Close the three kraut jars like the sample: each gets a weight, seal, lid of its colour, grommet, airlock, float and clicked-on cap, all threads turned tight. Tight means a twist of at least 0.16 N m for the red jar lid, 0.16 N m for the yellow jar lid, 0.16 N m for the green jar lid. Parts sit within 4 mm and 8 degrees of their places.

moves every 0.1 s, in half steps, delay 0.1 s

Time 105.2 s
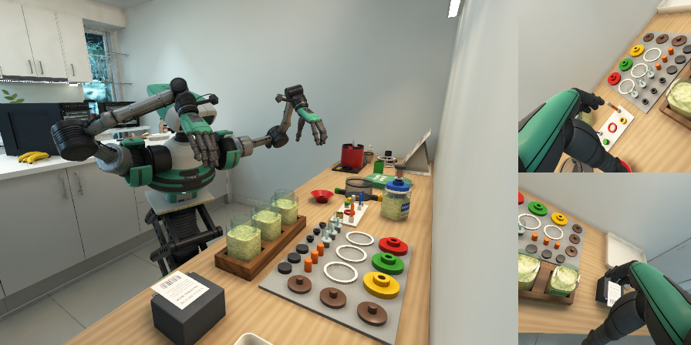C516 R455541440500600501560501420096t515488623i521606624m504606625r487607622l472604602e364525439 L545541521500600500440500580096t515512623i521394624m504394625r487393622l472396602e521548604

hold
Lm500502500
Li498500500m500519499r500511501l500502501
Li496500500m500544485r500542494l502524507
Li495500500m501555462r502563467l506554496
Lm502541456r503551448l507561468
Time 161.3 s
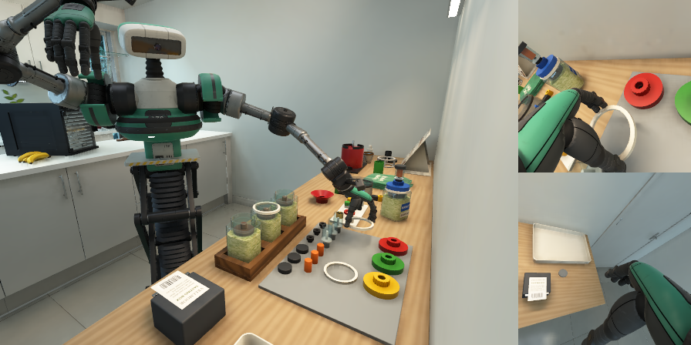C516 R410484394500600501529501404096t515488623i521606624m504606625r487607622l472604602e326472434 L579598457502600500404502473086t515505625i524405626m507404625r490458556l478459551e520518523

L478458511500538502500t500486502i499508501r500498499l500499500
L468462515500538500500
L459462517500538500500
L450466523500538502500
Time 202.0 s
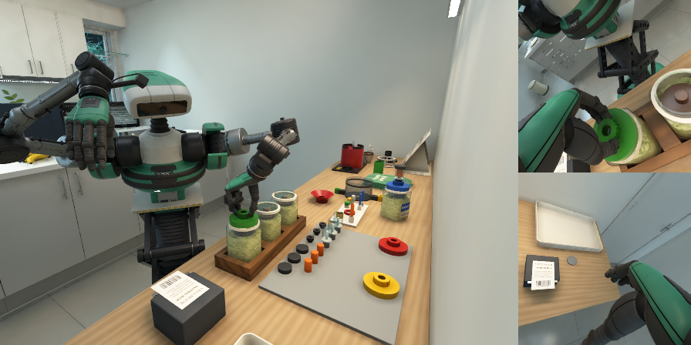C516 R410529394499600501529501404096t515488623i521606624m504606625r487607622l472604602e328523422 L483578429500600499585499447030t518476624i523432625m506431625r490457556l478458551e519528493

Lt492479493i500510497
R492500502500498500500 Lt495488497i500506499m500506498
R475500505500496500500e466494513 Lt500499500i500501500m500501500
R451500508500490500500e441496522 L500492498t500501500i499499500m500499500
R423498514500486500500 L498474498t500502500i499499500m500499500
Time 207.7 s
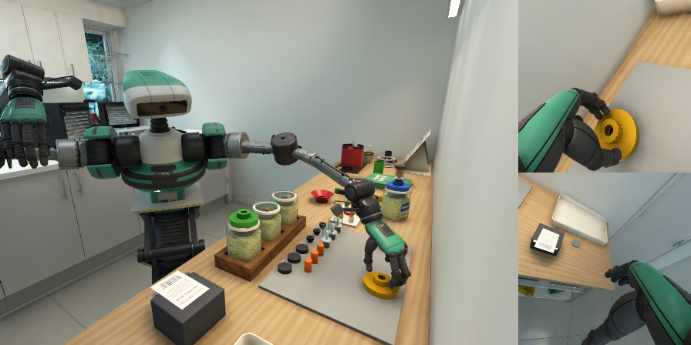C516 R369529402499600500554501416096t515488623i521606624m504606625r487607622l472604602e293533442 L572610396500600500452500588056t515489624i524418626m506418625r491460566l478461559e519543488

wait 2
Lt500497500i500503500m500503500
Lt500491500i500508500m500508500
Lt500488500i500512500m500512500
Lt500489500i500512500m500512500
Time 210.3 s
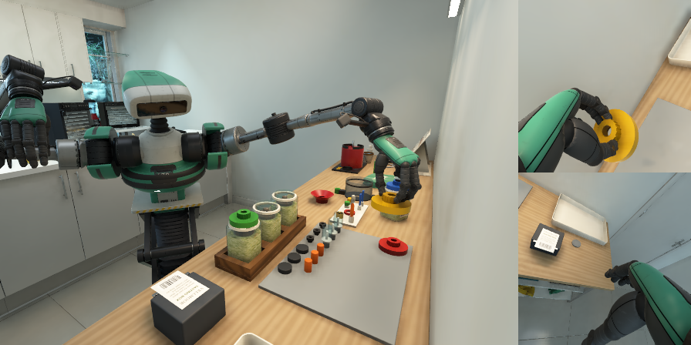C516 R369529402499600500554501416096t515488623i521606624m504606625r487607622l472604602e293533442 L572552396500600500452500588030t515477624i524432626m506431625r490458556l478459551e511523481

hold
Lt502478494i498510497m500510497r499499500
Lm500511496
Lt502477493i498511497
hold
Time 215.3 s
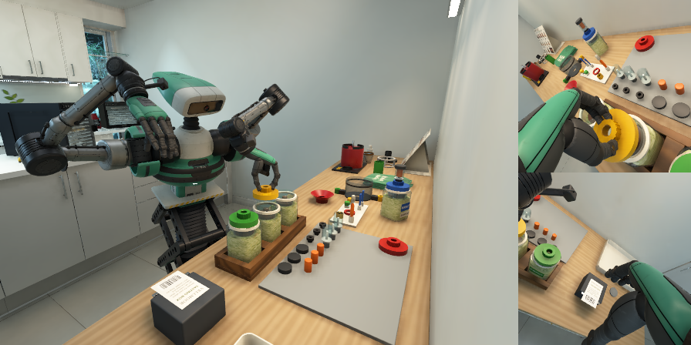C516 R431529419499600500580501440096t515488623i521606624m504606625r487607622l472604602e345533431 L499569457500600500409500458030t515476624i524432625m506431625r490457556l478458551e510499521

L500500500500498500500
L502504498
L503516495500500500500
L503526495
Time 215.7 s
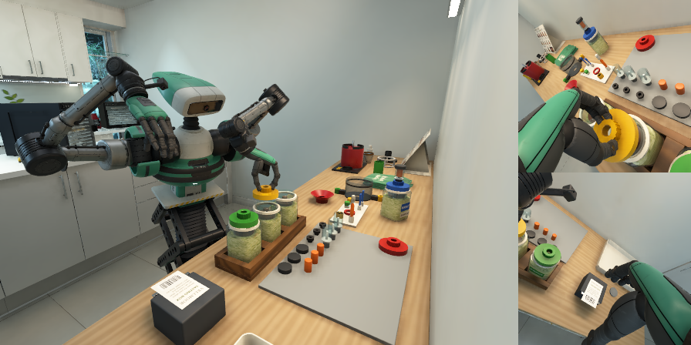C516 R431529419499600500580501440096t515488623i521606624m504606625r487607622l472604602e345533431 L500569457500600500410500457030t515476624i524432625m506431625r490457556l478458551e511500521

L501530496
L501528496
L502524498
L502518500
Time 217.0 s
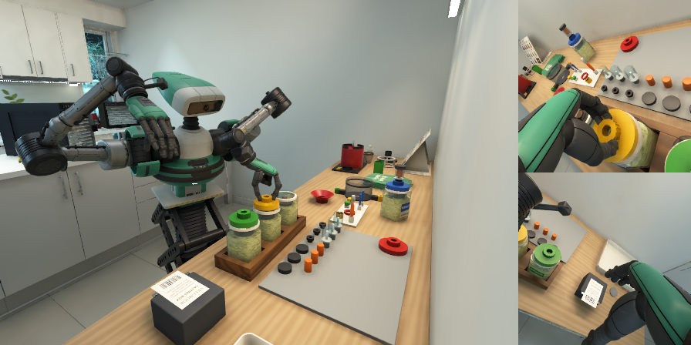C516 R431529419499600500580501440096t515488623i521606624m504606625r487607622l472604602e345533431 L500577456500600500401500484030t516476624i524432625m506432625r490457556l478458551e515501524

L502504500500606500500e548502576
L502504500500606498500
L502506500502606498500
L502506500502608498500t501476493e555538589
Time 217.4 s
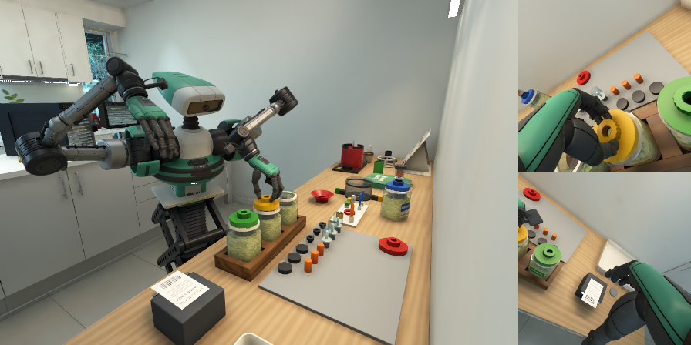C516 R431529420499600500580501440096t515488623i521606624m504606625r487607622l472604602e345533431 L500577456500600500417500556030t517477624i524433625m505432625r490457556l478458551e526504541

L502506500500608500500
L502506502500606500500t500477493m500510496
L504506501500598500500e532550555
L504506499500592500500
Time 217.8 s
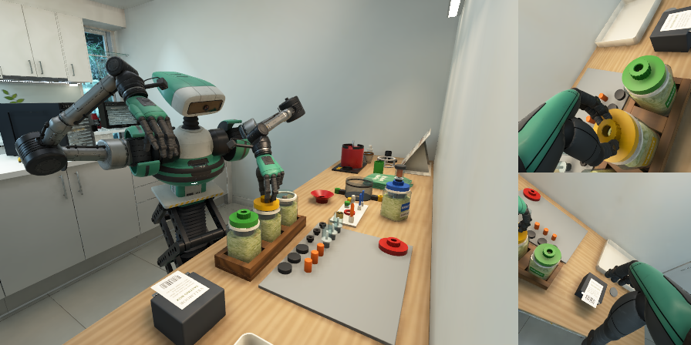C516 R431529420499600500580501440096t515488623i521606624m504606625r487607622l472604602e345533431 L500577456500600500481500598030t517477624i524432625m506432625r490457556l478458551e535514556

L504506499500588500500t499475493
L504506499500586500500e528580498
Re500498500 L504506499500590500500e527592480
L506508501500598500500
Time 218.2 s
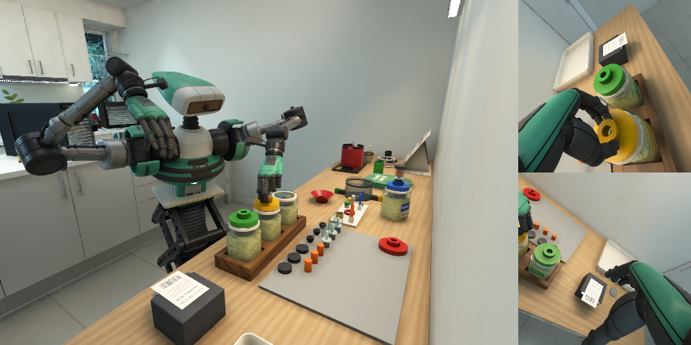C516 R431529420499600500580500440096t515488623i521606624m504606625r487607622l472604602e345533431 L499577456500600500543500590030t517477624i524432625m506432625r490457556l478458551e540528555

L504508499500604500500
L504508499500606500500
L504508499500608500500t498477493i499513497m500512497
L504506497502608500500e474514403
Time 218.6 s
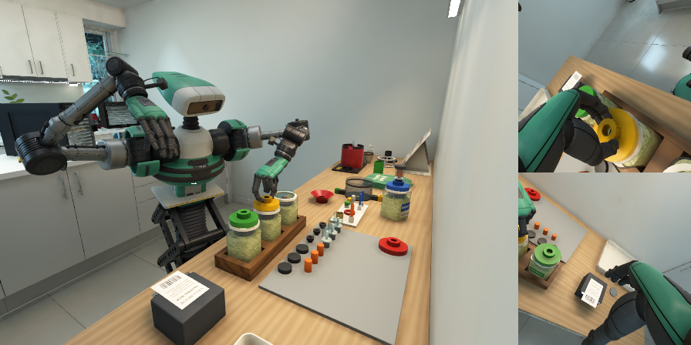C516 R431529420499600500580501440096t515488623i521606624m504606625r487607622l472604602e345533431 L500577456501600499589500545030t517476624i524432625m506431625r490457556l478458551e540535546

L504506497502608500500
L502506498502608500500e456494407
L502506498502602500500t499479494i498511497m500512496
L502506498502586498500t499480494m500511496e458492433
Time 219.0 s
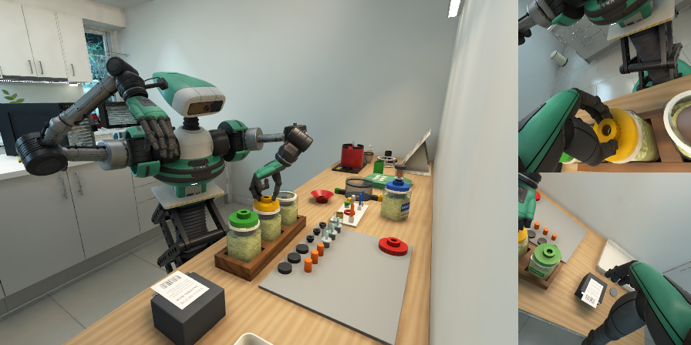C516 R431529420499600500580501440096t515488623i521606624m504606625r487607622l472604602e345533431 L500577456499600499592500460030t516476624i525432625m506431625r490457556l478458551e530536522

L502506498502566498500t499481495
L502504498500546498500e477492470
L502504498500526500500t499488498i499506499m500506499e485484485
Lt500498500i500501500m500501500
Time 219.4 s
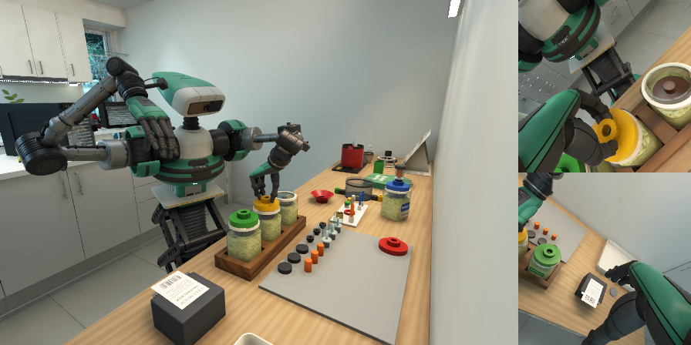C516 R431529420499600500580501440096t515488623i521606624m504606625r487607622l472604602e345533431 L500578456500600499567500425030t515476624i525432625m506431625r490457556l478458551e525534516

Lt500501500i500499500m500499500
L502504498500498498500t500501500i500499500m500499500
L502504498500494498500t500502500i500498500m500498500
L500502498500484500500t500502500i500498500m500498500
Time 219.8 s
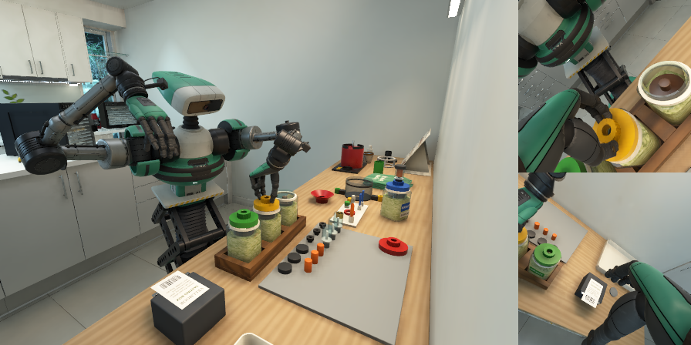C516 R431530419499600500580501440096t515488623i521606624m504606625r487607622l472604602e345533431 L500578456500600500566500425034t515478624i525430626m507428625r490457556l478458551e525533516

L500500500500468500500t500507500i499492500m500493500r500501502l500501502
L500500500500446500500t500508500i499488499m500490499r501503504l500501503
L500500500498426500500i498488499m500492500r500502506l501503504e536500554
L500500502498408500500r500501503l501501505
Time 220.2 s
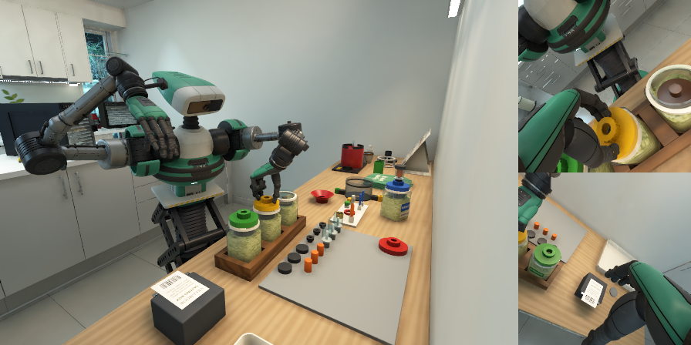C516 R431529419499600500580501440096t515488623i521606624m504606625r487607622l472604602e345533431 L500578455500600500586500448050t515485624i524421625m507420625r490459559l478460553e530534523

L500500502498396502500i499498500m499498500r500500502e544498587
L500500502498390502500i500503500m499499500r500500502l500500503
L502500500498390500500m499500500e531488600
L502500500498390500500i501503501r500500502l500500502
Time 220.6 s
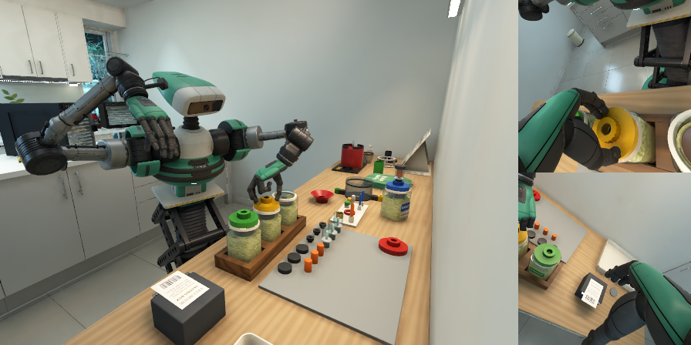C516 R431529419499600500580501440096t515488623i521606624m504606625r487607622l472604602e345533431 L500578456500600500599500512055t515487624i523417625m506418625r490460562l478461557e537533537

L500500500498394500500m500501501r500500502e511472582
L498500500498400502500r500500502e499460564
L500500500498406502500m500502500r500500502e492450549
L500500500498410500500i499499500
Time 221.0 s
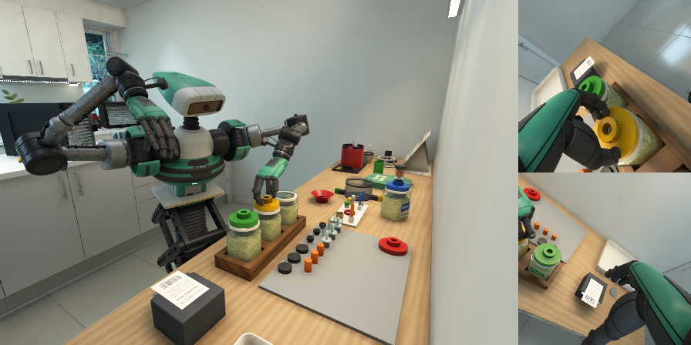C516 R431529420499600500580501440096t515488623i521606624m504606625r487607622l472604602e345533431 L500578456500600500555500583053t515487624i524420626m506418625r490460565l478461559e539525556

L500500500498412500500
L498500498500412500500
L500500498500410500500e486470472
L500498498500406500500
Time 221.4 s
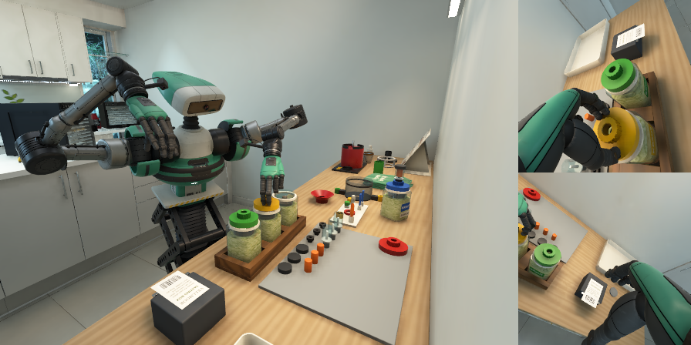C516 R431529420499600500580501440096t515488623i521606624m504606625r487607622l472604602e345533431 L500578456500600500494500600053t515487624i523420626m506420625r490460566l478461559e536516556

L500498498500400500500
L500498498500392500500
L500498500500390500500
L498498500500392500500t500497500i500503500m500503500e448470407
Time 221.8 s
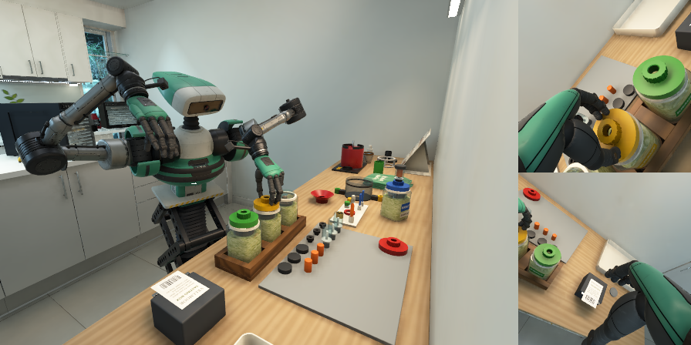C516 R431529419499600500580501440096t515488623i521606624m504606625r487607622l472604602e345533431 L500578456499600499427500569053t515487624i523419626m506420625r490460566l478461559e529509540

L498498500500406500500t500496500i500502500m500502500
L498498500502426500500t501487499i500506499m500506499r500500498l501500498
L498498500502456500500t500497500i500504500m500504500r501500500l501500500
L498500500502480500500t500494500i500509500m500508500r500500501
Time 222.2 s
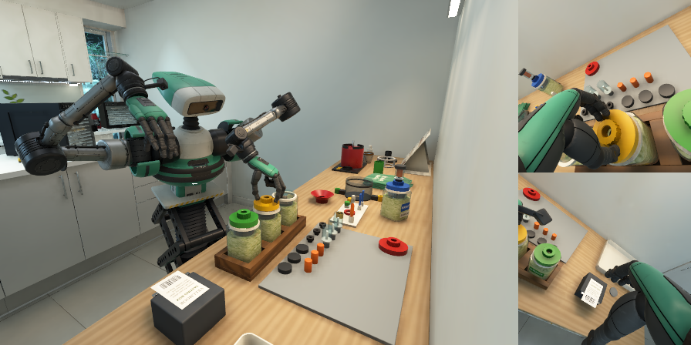C516 R431529419499600500580501440096t515488623i521606624m504606625r487607622l472604602e345533431 L500578456500600499401500514041t515480624i523424625m506424625r490460565l479461558e522507528

L500500502502490500500i500501500m500501500r500500501
Lt501484497i500507498m500506498r499500498l500500499
L500500500500498500500t502473492i499511497m500510496r500500497l500500497
Lt502470490i499513497m500512496r500500497
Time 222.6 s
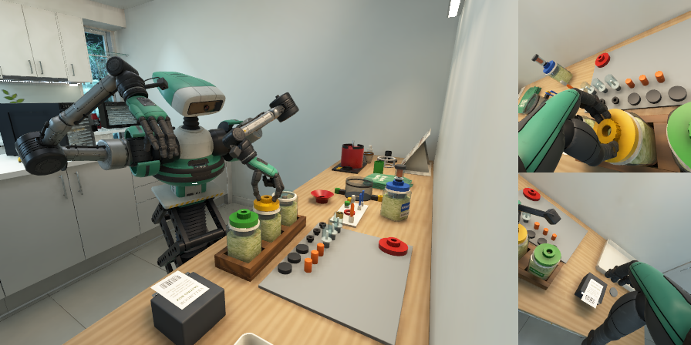C516 R431529419499600500580501440096t515488623i521606624m504606625r487607622l472604602e345533431 L500578456500600500400500507032t516476624i523430624m506429624r490460565l479461559e521507526

Lt502471490i499513497m500513496r500500497l501500497
Lm500514496r500500497
L502498500500504500500r500500497l501499498
L502498500500524500500t503471490i498512497r500500497l500500498e508494519
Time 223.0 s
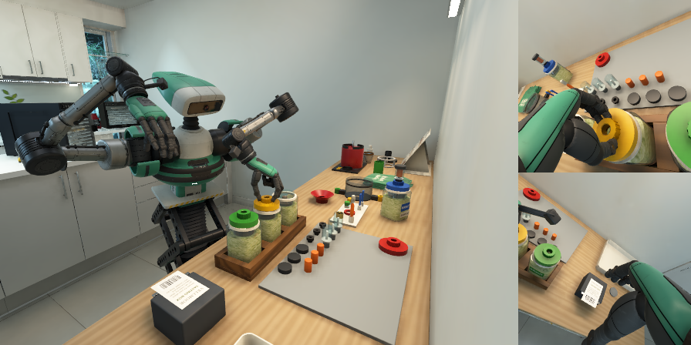C516 R431529419499600500580501440096t515488623i521606624m504606625r487607622l472604602e345533431 L500578456500600500400500507030t515475624i524431624m506430624r490460561l479461555e521507526

L502500500500548500500l500500498
L504500501500572500500r500499497l500500498
L504500499500588500500e544516573
L502502500500594500500
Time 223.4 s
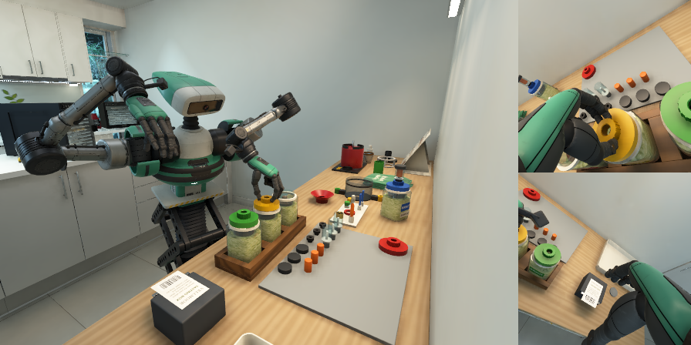C516 R431529419499600500580501440096t515488623i521606624m504606625r487607622l472604602e345533431 L500578456500600500411500545030t517475624i523431625m506430624r490460558l479460553e527508537

L502502500500596498500t501471490m500512496r499499499l500499499
L502502500500598498500e539540582
L504502499500598500500
L502504500500596500500r500499499l500499499
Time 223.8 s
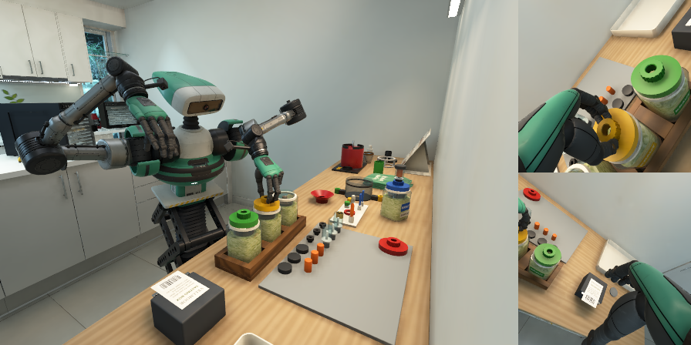C516 R431529420499600500580501440096t515488623i521606624m504606625r487607622l472604602e345533431 L500578456500600500461500592030t517475624i523431625m506431624r490459557l479459552e535516553

L504504499500594500500
L504504497500592500500
L504504497500590500500
L504504497500592500500
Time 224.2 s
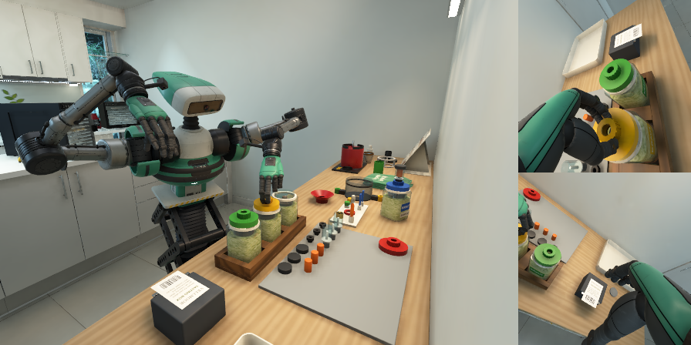C516 R431529420499600500580501440096t515488623i521606624m504606625r487607622l472604602e345533431 L500578456500600501528499596030t517475624i524431625m507431624r490458556l478458551e539525557

L504504497500594500500
L502504498498588502500t499472490i499511497r500499500
L502504498500576502500
L502504498500564500500
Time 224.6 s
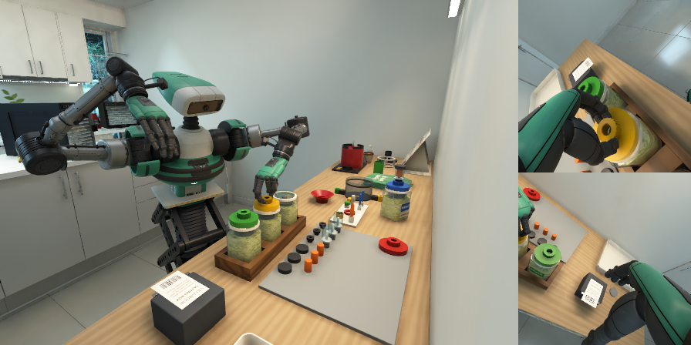C516 R431529420499600500580501440096t515488623i521606624m504606625r487607622l472604602e345533431 L500578456500600500580500560029t517475624i524431625m507430624r490458556l478458551e540533548

L502504498500552500500
L502504498500544500500
L500504498500540500500
L500504498500538500500e490502463
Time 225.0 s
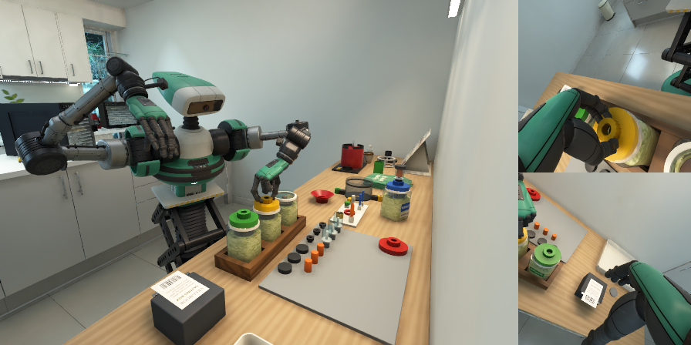C516 R431529420499600500580501440096t515488623i521606624m504606625r487607622l472604602e345533431 L500578456500600499596500528029t517475624i524431625m507430624r490457556l478458551e538536540

L500504498502538500500
L500504498502538498500
L500504498500538498500
L500504500500538500500
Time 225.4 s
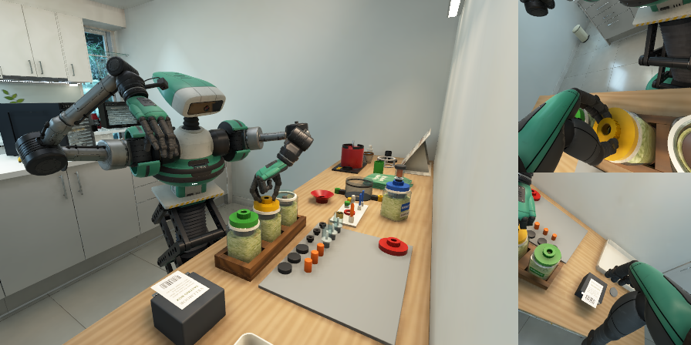C516 R431529419499600500580501440096t515488623i521606624m504606625r487607622l472604602e345533431 L500578456500600500600500501029t517475624i524431625m507430624r490457556l478458551e536536533

L500504498500538500500e485500466
L500504498500538500500
L500504498500538498500
L500504498502538498500e481492467
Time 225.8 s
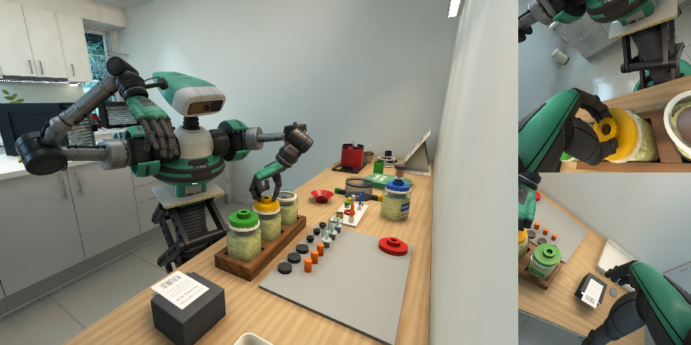C516 R431529420499600500580501440096t515488623i521606624m504606625r487607622l472604602e345533431 L500578456499600499596501474029t516475624i524431625m507430624r490457556l478458551e533536527

L500504498502538500500
L500502498500538500500e482494471
L500502500500538500500
L500504500500540498500
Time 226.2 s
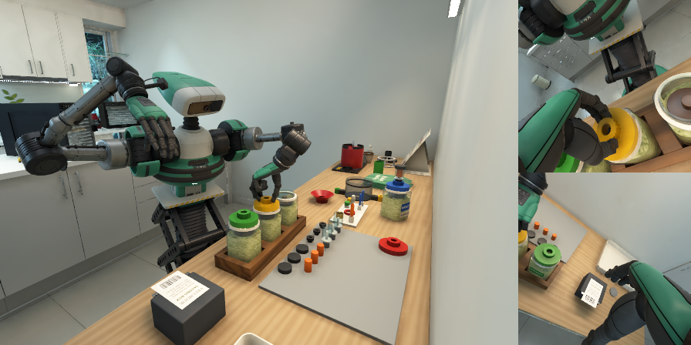C516 R431529419499600500580501440096t515488623i521606624m504606625r487607622l472604602e345533431 L500578456499600500586500449029t516475624i524431625m507430624r490457556l478458551e529535521

L500504498500540498500
L500502500500538498500e481492475
L500502500500536500500
L500502500500528500500e487490484
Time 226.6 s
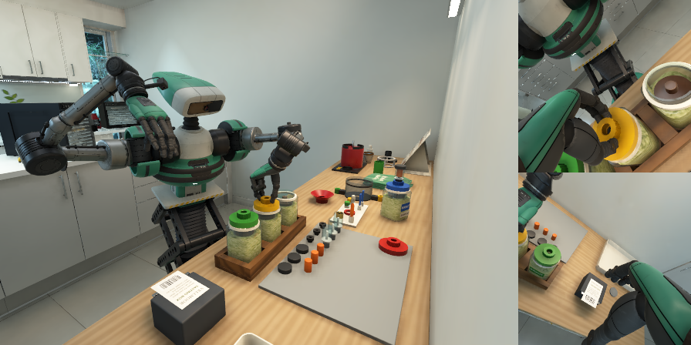C516 R431529419499600500580501440096t515488623i521606624m504606625r487607622l472604602e345533431 L500578456500600500568500427029t517475624i524431625m506430624r490457556l478458551e525534516

Lt498472490i498513497m499513495
L500502500
hold
Lt498475492i499512497m500512496
